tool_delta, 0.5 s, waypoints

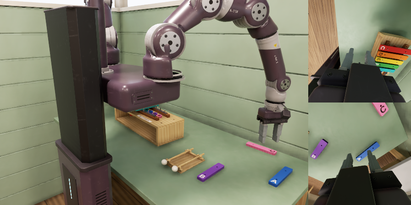R 444 402 820, 0 100 1, 99 0 14, 47. L -314 282 1253, 0 100 0, 81 0 59, 37. Base. Camera 1298, 0 30 95, 100 0 0

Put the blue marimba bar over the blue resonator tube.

R453525554500500587500 L500500500500500500500 B500500500
